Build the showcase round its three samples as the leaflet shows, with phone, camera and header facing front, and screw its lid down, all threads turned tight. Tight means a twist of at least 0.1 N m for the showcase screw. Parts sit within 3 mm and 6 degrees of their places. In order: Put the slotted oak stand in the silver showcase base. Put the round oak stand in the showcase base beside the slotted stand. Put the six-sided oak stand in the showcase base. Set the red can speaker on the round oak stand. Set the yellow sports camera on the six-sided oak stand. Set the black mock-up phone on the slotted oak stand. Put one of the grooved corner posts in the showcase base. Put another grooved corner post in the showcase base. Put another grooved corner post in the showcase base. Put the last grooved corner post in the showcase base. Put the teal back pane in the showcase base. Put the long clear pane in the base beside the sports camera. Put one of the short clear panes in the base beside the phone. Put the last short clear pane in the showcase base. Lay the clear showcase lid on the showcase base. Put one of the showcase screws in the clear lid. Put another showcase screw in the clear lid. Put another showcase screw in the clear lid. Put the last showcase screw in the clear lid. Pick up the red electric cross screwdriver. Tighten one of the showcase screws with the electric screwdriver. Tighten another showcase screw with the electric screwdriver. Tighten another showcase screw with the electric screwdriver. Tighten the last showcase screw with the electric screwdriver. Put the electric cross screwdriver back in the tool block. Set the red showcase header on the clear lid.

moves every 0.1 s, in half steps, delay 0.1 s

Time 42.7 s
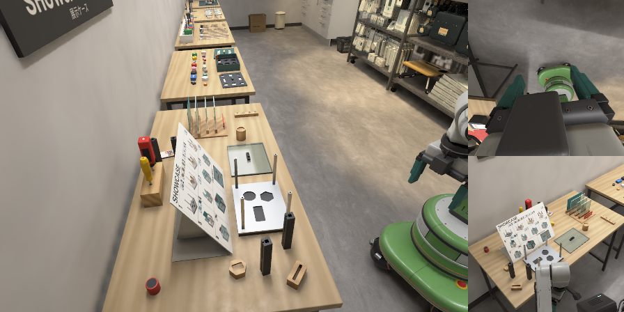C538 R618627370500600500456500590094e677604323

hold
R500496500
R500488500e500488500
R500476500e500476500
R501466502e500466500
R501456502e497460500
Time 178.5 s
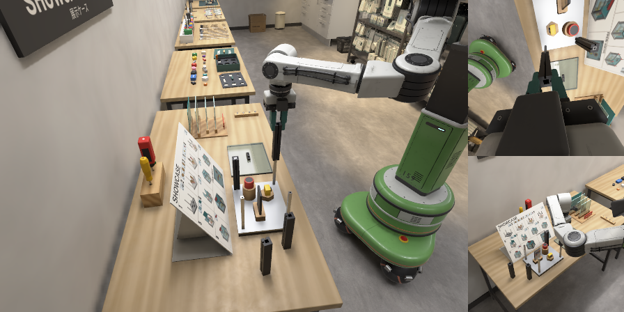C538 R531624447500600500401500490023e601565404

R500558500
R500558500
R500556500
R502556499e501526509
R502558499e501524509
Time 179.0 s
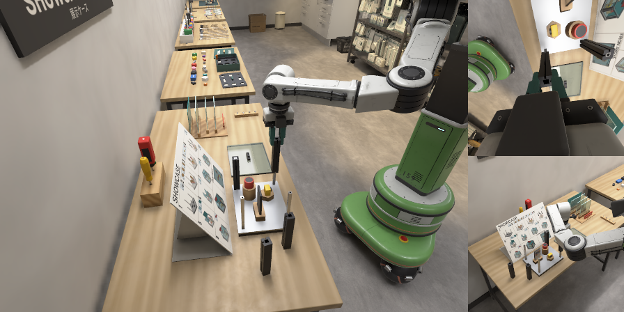C538 R531640447500600500401500490023e602573406

R500556500e500524510
R500548500
R500536500
R502524499
R502516499
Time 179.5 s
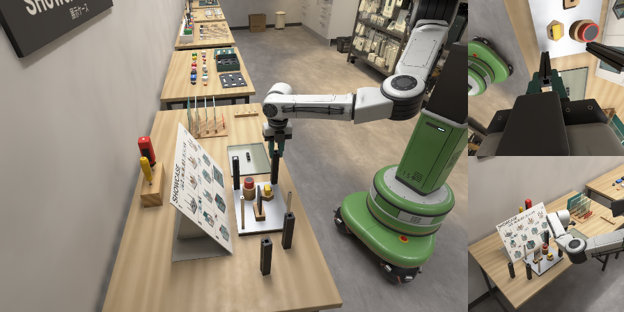C538 R531653447500600500401500490023e602579409

R500508500
R500502500
hold
hold
R500502500500500500512
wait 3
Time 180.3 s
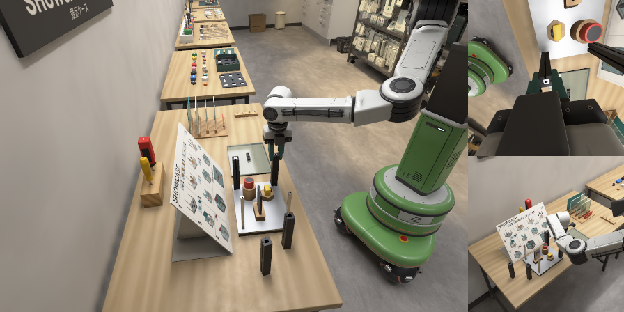C538 R531656447500600500401500490023e602580409

hold
hold
hold
hold
R500478500
R502456499
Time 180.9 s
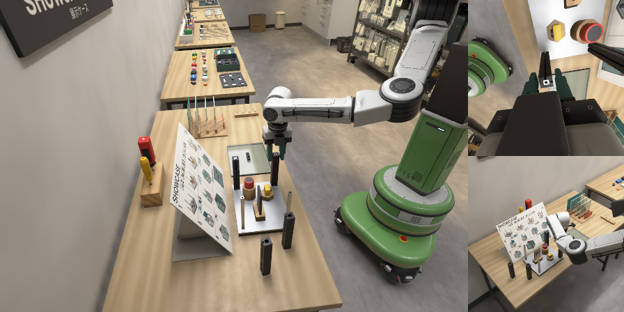C538 R531656447500600500401500490035e602581409

R502436499e498466487
R501430502e497460485
R498438501
R500458500
R500478500
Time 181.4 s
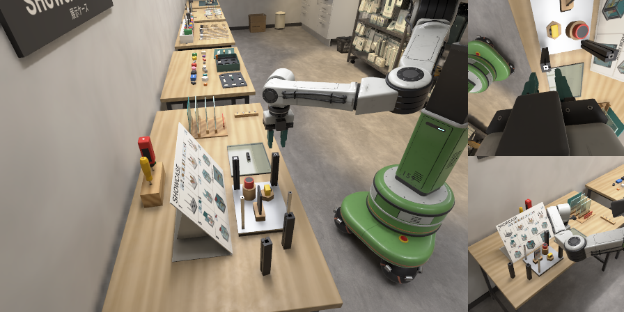C538 R531640447500600500401500490035e602573406

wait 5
R501500502
hold
hold
hold
R498498501
R492494499500502503500
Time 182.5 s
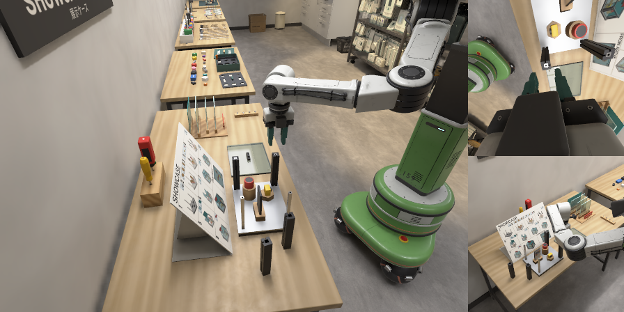C538 R531638447500600500401500490035e602572406

R481486494499502506500
R469478488497502510500e495500504
R457468482495504514500e494502505
R446458477493504517500e494502505
R436446470492504520500e492500506
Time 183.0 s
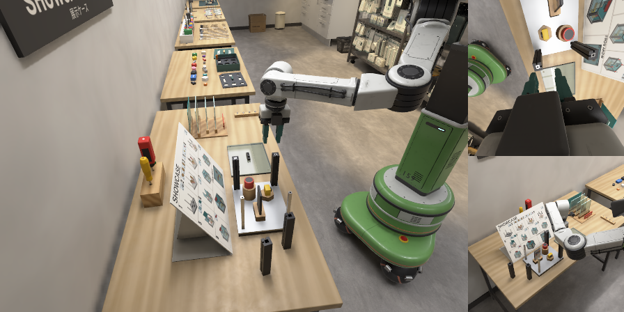C538 R524634445494600498401493492035e601572406

R429436463490504524500e490500507
R425428455490504527500e490500507
R425420448488502528500e489502508
R427412437487500527500e487500509
R433406428484498526500e485500511
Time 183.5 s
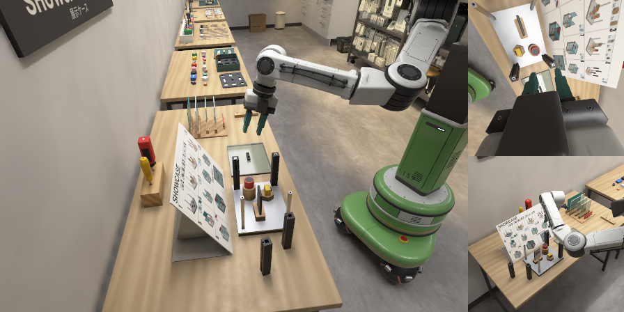C538 R505617434472595491404471497035e598572408

R440404417484496526500e487500509
R451406409485492523500e490504510
R463410401485490521500e488506511
R475416394486488518500e490506510
R489426389489486515500e491506509
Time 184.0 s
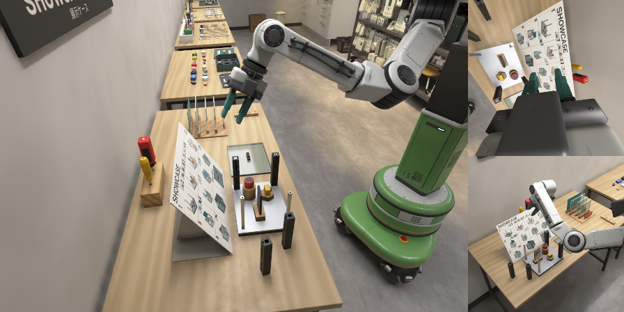C538 R491592412454586477412452497035e594572411

R501440388491486511500e491506509
R513456389492486506500e491506509
R523470392494484502500e493508510
R532482398496484501500e494510509
R536496407498486497500e496510508
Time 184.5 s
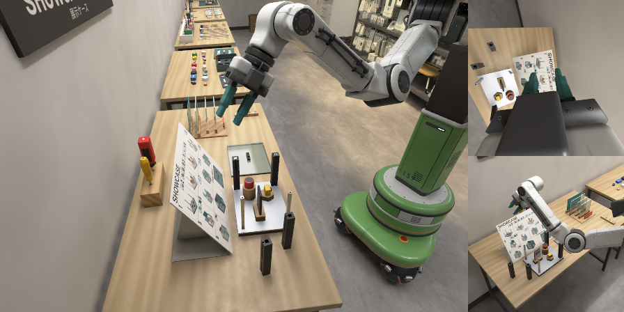C538 R491578383451580465417445490035e592573413

R539510415501486494500e496510508
R540518426503488493500e496510508
R540524436503490493500e497510507
R540528446504492492500e499510506
R535530457504492492500e497508507
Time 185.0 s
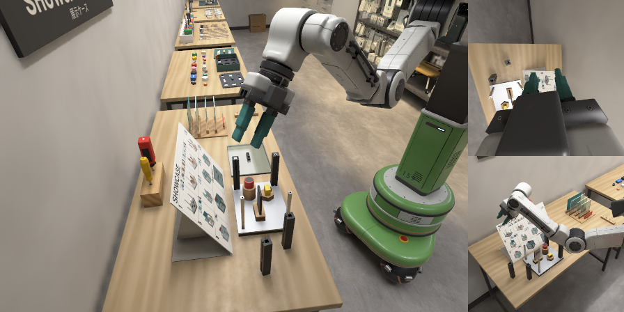C538 R501581361458582461416449480035e591575415

R529526469504494492500e497506507
R524522475504496495500e497504502
R519518481504498495500e500504503
R512512489
R506506495
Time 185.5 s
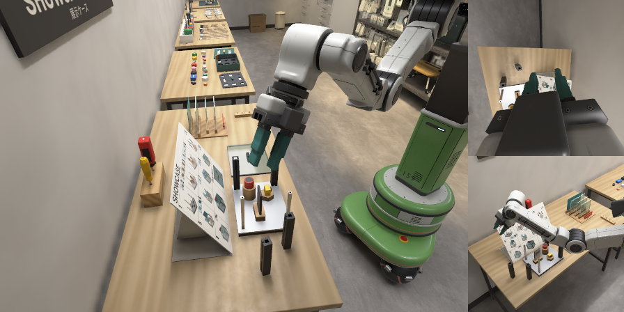C538 R509588353465586463415455475035e591577416

R504502499500498500500
hold
hold
hold
R500498500
R499494498
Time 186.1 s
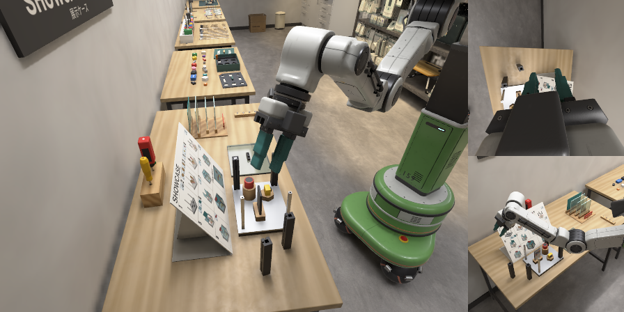C538 R510589352466587463414455474035e591577416

R496484495497500502500e492494503
R497470492494500505500e487494507
R496458491492500506500e485492511
R498448484489500505500e483486510
R499440481487500507500e479484512
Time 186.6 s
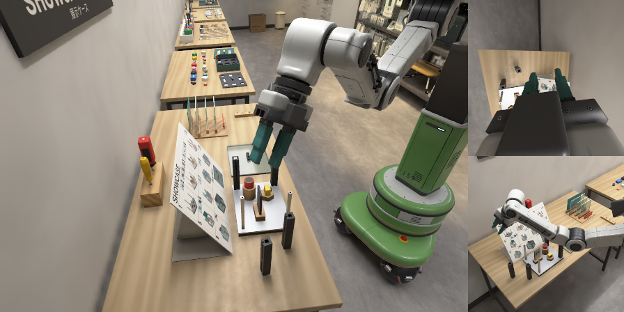C538 R509583351464584460416452476035e589576418

R502434479487498507500e476482518
R506432478489496508500e472480520
R512430476489496508500e470478524
R518434474487494507500e470478527
R524442475489492505500e466476532
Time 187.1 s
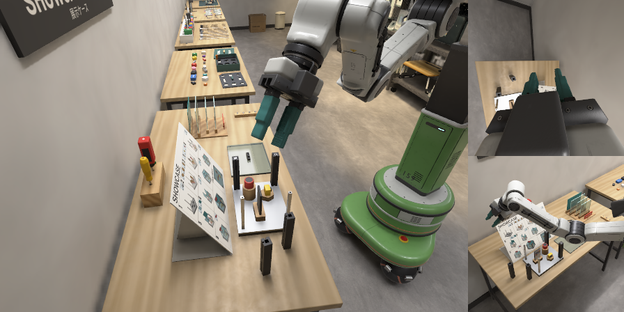C538 R510566345459577451420444480035e582571422

R532456477492492503500e466476535
R539472479496492501500e466476535
R541488482500490497500e466474542
R543508488504490495500e466474545
R545530497509492491500e467474546
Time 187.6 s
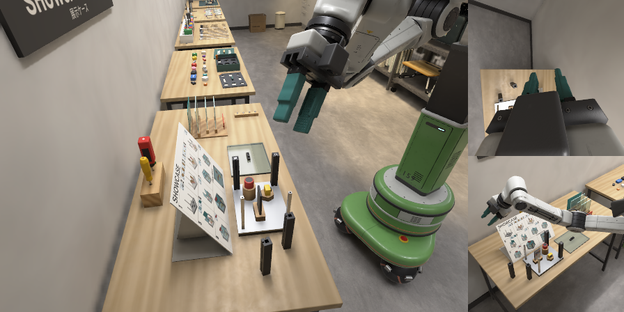C538 R519556339461573444423441477035e574564432

R545550507512496489500e468476548
R540570521517498485500e469474552
R536586533520500483500e472476553
R533596545523502481500e476478555
R528604559525506480500e478480551
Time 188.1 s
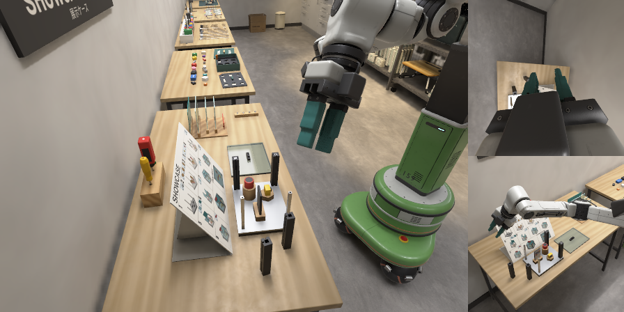C538 R530571342471583453418453468035e565558445

R524608571526510478500e480480551
R520606579526512478500e482480547
R518602586526514478500e485480548
R516594590526516478500e488482545
R517584589525516480500e491488539
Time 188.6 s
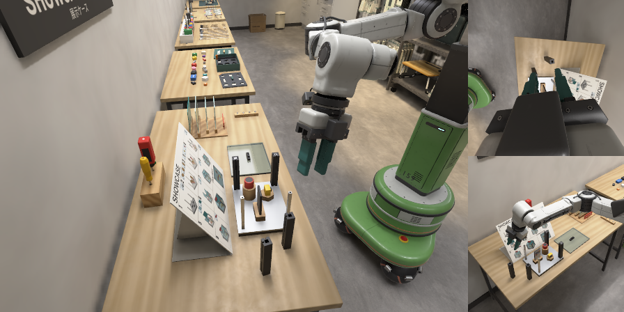C538 R536600360485596476408477468035e560553459

R516572583523516484500e493488535
R512560575519514486500e494488529
R511548563516512488500e496490525
R509536550513510491500e497494517
R507524534508506494500e498496511
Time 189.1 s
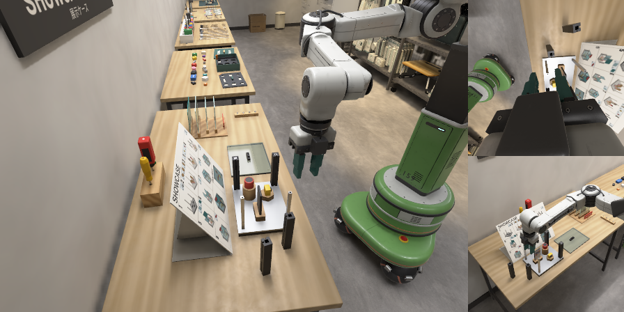C538 R540618381497600496402496479035e559550468

R504512519505504496500
hold
hold
hold
hold
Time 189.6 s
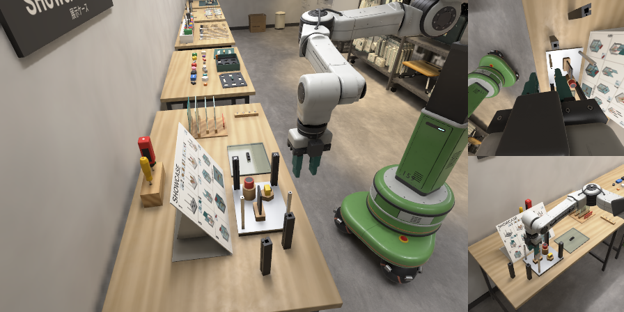C538 R541622386500600500402500482035e558550469

hold
R495518496500500500516
R487542489
R481566481
R476578478
R474584477e515542459
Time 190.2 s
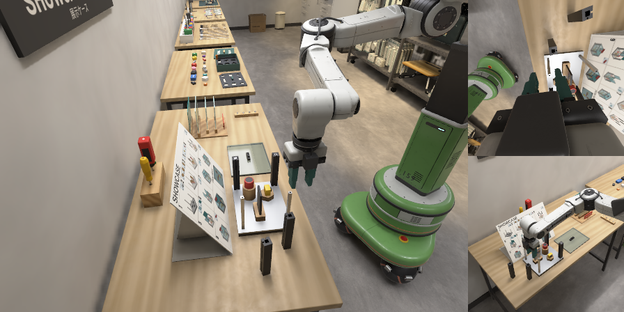C538 R538632383501600500402501482039e559555466

R476580478498498501500
R481560481
R487540489
R492518496
R498508497
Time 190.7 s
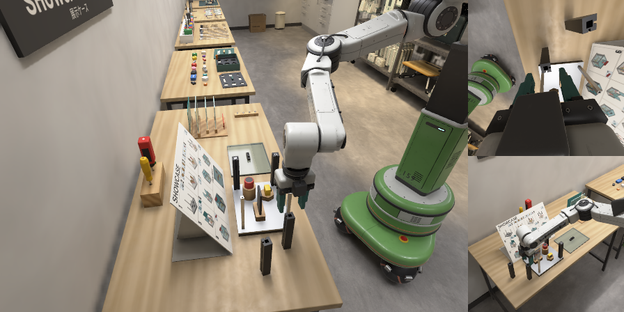C538 R532648379500600500402500482051e563565456

hold
hold
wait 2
R503514500501502502500
R503532500
R503544500
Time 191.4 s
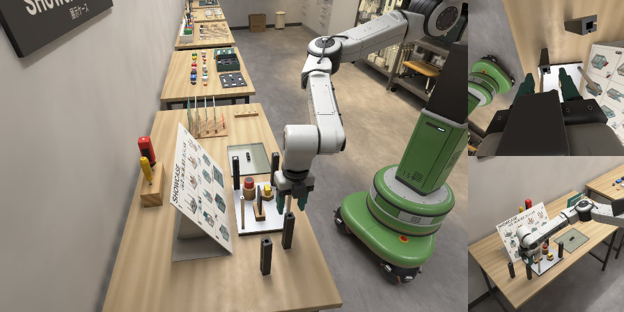C538 R532650379500600500402500482051e564566455

R501544502
R502538499
R502530499
R500518500e504506492
Re500496497
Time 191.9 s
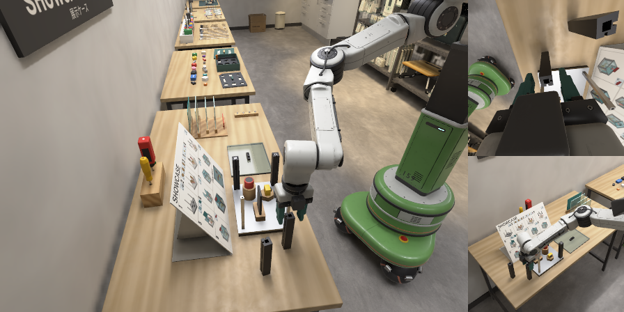C538 R533660379500600500402500482051e566573453

hold
R500498500500500500460
R501498502500500500460
R500498500500500500460
R500498500500500500460
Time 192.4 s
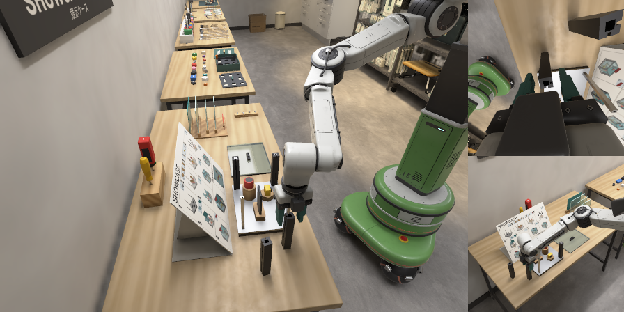C538 R533661379499600500402499482049e566572452

R500498500500500500460
hold
hold
hold
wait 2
R503482500
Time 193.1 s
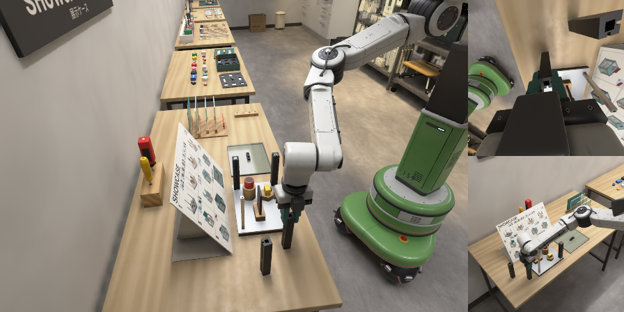C538 R533661379499600500402499482023e566572452

R507466503
R519452506500502500500
R537444510
R551432512500502500500e479458542
R561422515500504500500e479452542
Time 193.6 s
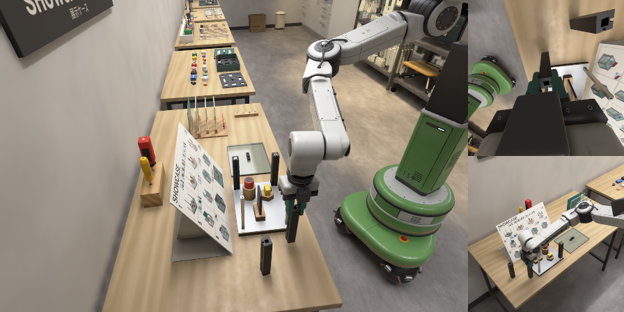C538 R537652380499600500401499483023e563568458

R566416516e482452540
R567416518500504497500e486454535
R566416516e490454530
R566416516500504497500e492454526
R568416515502504499500e494454519
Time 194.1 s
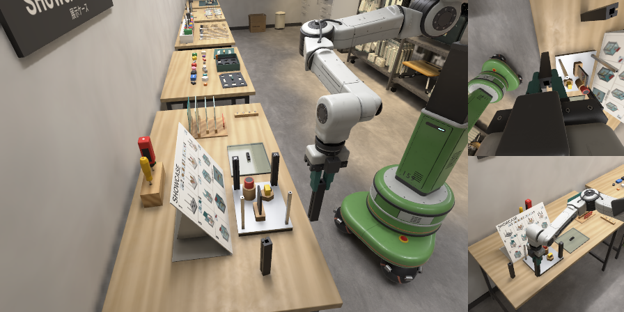C538 R554631384499600500401499486023e559555468

R567416518e496454518
R565418515502502499500e497454512
R559426514500504497500
R545442512
R530460508500502500500
